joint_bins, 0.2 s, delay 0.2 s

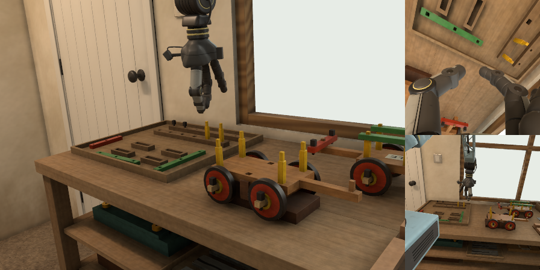R joints 19 44 17 96 -14 40 -30, 778 -73 994, 5 4 -100, 83 56 6, 24, tips 0 -25 175, 30 124 157, 0 23 178, -30 125 157. Torso joints 602. Camera 123 -890 1181, 60 76 -26, 77 -63 -6

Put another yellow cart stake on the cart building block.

110 139 118 110 134 131 160 41 128 128 128 128 128 128 128 128 128 128 128 128 128
